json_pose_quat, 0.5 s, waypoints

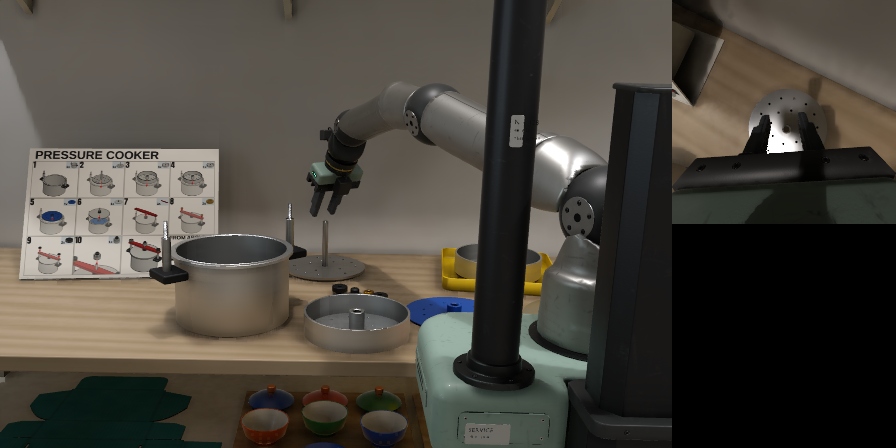R 794 365 144, 41 27 -87, 55 -83 0, 36. Base. Camera -830 323 498, 97 1 -23, 1 -100 2
{"arm": {"position": [0.794, 0.365, 0.144], "rotation": [0.073, -0.925, -0.279, -0.246], "gripper": 0.036}, "base": [0.000, 0.000, 0.000]}

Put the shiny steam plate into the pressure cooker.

{"arm": {"position": [0.796, 0.363, 0.093], "rotation": [0.074, -0.925, -0.280, -0.246]}}
